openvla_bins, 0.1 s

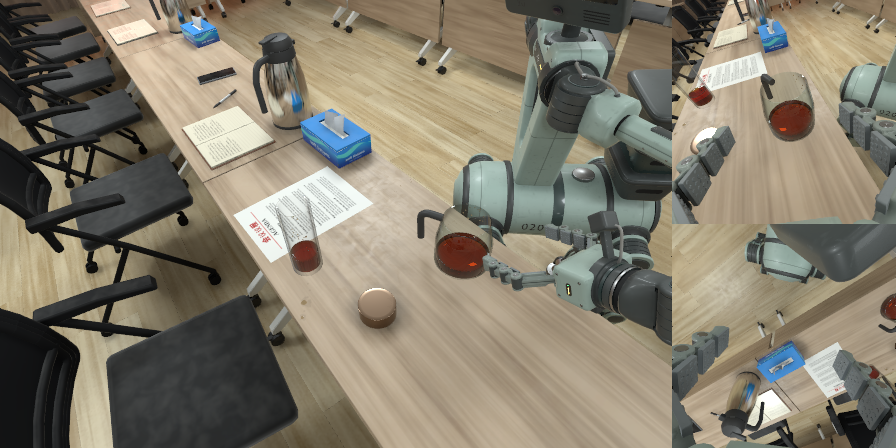R 258 -583 868, 12 71 70, -21 70 -68, 116. L 296 36 671, -34 -25 91, 89 -39 23, 116. Camera 697, -12 -70 -70

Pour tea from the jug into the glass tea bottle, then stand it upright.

done
